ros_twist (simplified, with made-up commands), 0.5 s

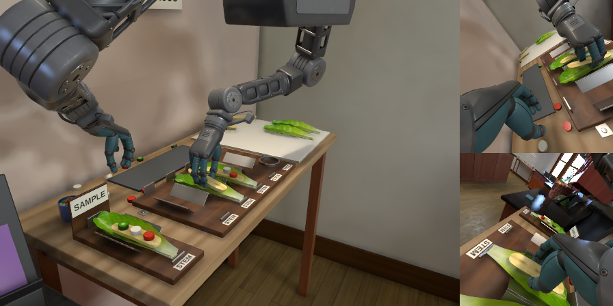R 160 89 55, 1 1 -100, -13 99 1, 26, tips 15 27 124, 23 68 126, 6 67 125, -10 41 59. L 335 238 95, 0 0 -100, -29 96 0, 30, tips 15 -24 125, 24 -69 126, 7 -70 126, -10 -40 66. Base. Camera -430 745 479, 57 -73 -37, -78 -62 2

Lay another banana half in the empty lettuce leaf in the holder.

right_twist: {linear: {x: 0.000, y: 0.000, z: -0.021}, angular: {x: 0.00, y: 0.00, z: 0.00}}
right_gripper: {position: 0.031}
right_thumb: {thumb_x: -0.001, thumb_y: -0.017, thumb_z: 0.002}
right_index: {index_x: 0.001, index_y: 0.014, index_z: 0.001}
right_middle: {middle_x: 0.000, middle_y: 0.012, middle_z: 0.001}
right_ring: {ring_x: 0.000, ring_y: 0.000, ring_z: 0.000}
left_twist: {linear: {x: 0.063, y: 0.055, z: 0.000}, angular: {x: 0.00, y: 0.01, z: 0.17}}
left_gripper: {position: 0.030}
left_thumb: {thumb_x: 0.000, thumb_y: 0.000, thumb_z: 0.000}
left_index: {index_x: 0.000, index_y: 0.000, index_z: 0.000}
left_middle: {middle_x: 0.000, middle_y: 0.000, middle_z: 0.000}
left_ring: {ring_x: 0.000, ring_y: 0.000, ring_z: 0.000}
cmd_vel: {linear: {x: 0.000, y: 0.000}, angular: {z: 0.000}}
